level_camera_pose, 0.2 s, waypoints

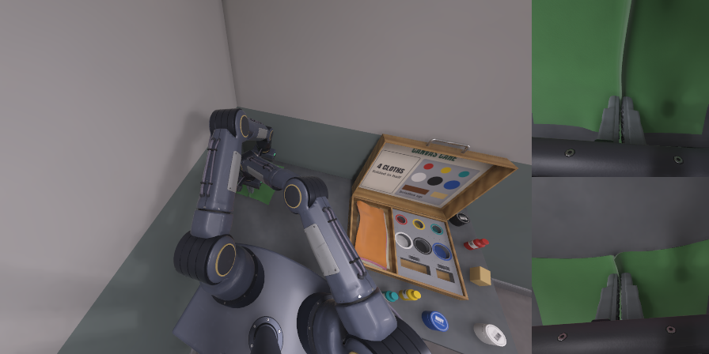R -73 756 455, 0 100 0, -93 0 37, 3. L -9 756 618, 0 100 0, -93 0 36, 3. Base. Head 26 54. Camera 774, 0 82 58, 100 0 0
R482689364500600500407500537003 L498689405500600500407500536003 B500500500 E500500

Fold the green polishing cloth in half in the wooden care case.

R482679364501600500407501537005 L498679405500600500407500536000 B501501500
